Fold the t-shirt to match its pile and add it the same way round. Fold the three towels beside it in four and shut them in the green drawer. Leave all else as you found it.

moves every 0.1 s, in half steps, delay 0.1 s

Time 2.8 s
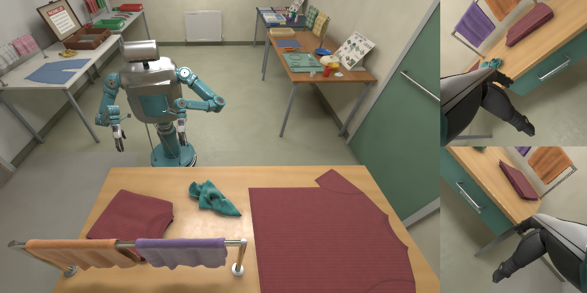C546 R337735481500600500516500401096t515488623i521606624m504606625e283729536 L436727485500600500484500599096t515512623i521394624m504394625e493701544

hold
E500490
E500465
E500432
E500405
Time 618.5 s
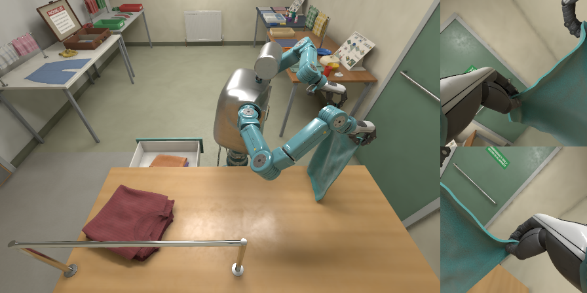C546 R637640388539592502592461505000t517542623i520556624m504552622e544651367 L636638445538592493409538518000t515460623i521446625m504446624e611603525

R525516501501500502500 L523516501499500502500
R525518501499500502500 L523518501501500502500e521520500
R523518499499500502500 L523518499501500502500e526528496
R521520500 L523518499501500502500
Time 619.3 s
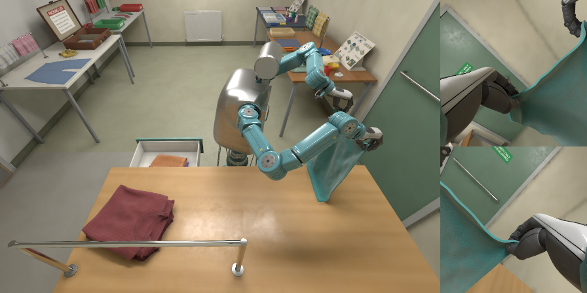C546 R647648388536593502593464505000t517542623i520556624m504552622e551653369 L646646446534594493408535518000t515460623i521446625m504446624e618610526

R521522500499500502500 L521520500501500502500e525532499
R521522500499500502500 L521520502501498502500
R521522500 L521522500501500502500
R519520501501500502500 L521522500499500502500
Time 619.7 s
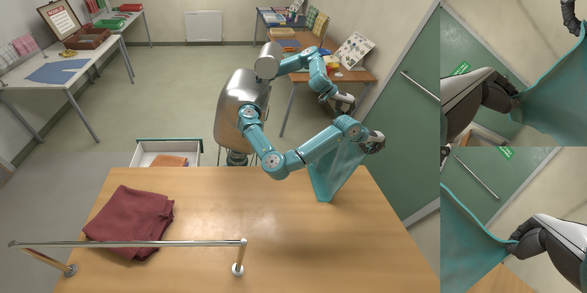C546 R652653388534594502594466505000t517542623i520556624m504552622e554655370 L651651446533594494407534518000t515460623i521446625m504446624e622615526

R519522501 L521522500499500502500
R521522500499500502500 L521522500501500504500e515522500
R521522502499500502500 L521522500e518530497
R521520500 L521522502501500502500e517528501
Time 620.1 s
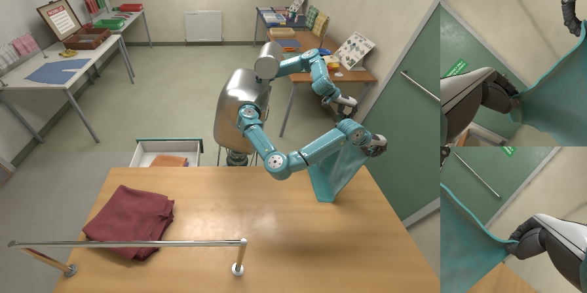C546 R656658388532595502594468505000t517542623i520556624m504552622e557656371 L655655446531595494407531518000t515460623i521446625m504446624e626620526

R521522500501500502500 L521520502
R521520500 L521520500
R521520500 L521522500501500502500
R521522500499500502500 L521520500e511522501
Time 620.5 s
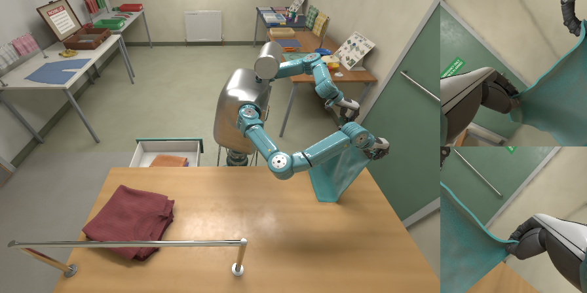C546 R661662388531595502595469505000t517542623i520556624m504552622e560658372 L660660446530595494406531518000t515460623i521446625m504446624e628624527

R523522501 L521520500e515532500
R523520499 L521522500
R521520500 L521522502
R519520501 L521520502501500502500
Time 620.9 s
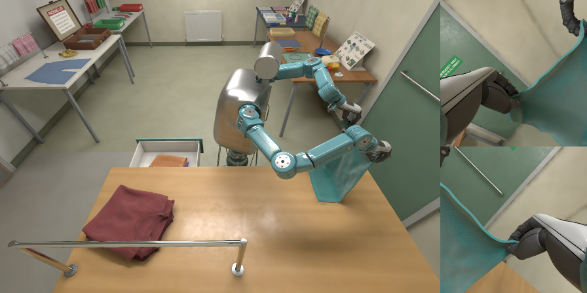C546 R665667388530595502595470505000t517542623i520556624m504552622e564659374 L664665446529595495406530518000t515460623i521446625m504446624e630629527

R521520502500500500500 L521520500
R521522500 L521522500
R521522500501502502500 L521522500
R521522500 L521520500
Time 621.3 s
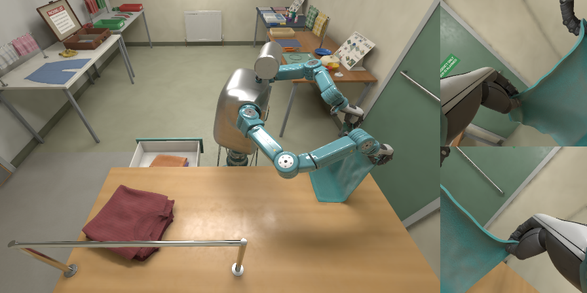C546 R669671388530595502595470505000t517542623i520556624m504552622e566660375 L668669446528596495406529518000t515460623i521446625m504446624e631632527

R521520500 L521520502e510532499
R521522500e512500507 L521522502499500502500
R521522502 L521522500
R521518500498500501500 L519520501
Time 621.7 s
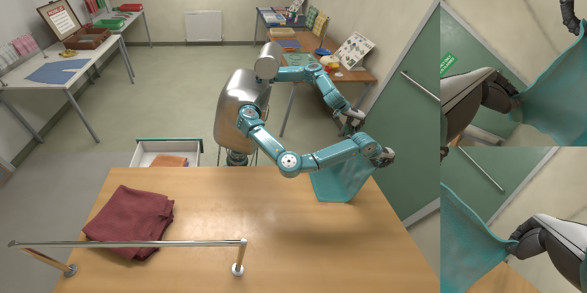C546 R675676388529596502596471504000t517542623i520556624m504552622e570661377 L674674446527596494406528518000t515460623i521446625m504446624e633638527

R521520500 L519522501
R519520501501500502500 L521520500
R517518501 L517516501501500502500
R513514500 L511514501
